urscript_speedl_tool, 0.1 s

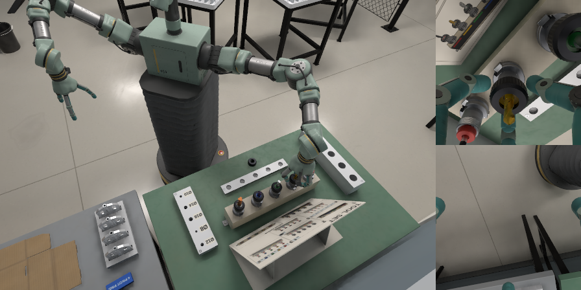R -624 806 818, 0 100 0, 95 0 -32, 142, tips 0 -82 147, 71 41 147, -71 41 147. L 319 906 503, 0 100 0, -99 0 -16, 45, tips 0 31 146, 27 -15 146, -26 -15 146. Base. Camera 1044, 1 80 59, 100 -1 0

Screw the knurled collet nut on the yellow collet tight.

speedl(in_tool([0.000, 0.000, 0.000, 0.00, 0.00, 0.00]), a=5) # right
rq_move(0) # right
set_thumb([0.000, 0.000, 0.000]) # right
set_index([0.000, 0.000, 0.000]) # right
set_middle([0.000, 0.000, 0.000]) # right
speedl(in_tool([-0.002, -0.003, 0.003, 0.00, -0.01, -2.06]), a=5) # left
rq_move(171) # left
set_thumb([0.000, 0.010, 0.000]) # left
set_index([0.000, 0.000, 0.000]) # left
set_middle([0.000, 0.000, 0.000]) # left
set_base([0.000, 0.000, 0.00])
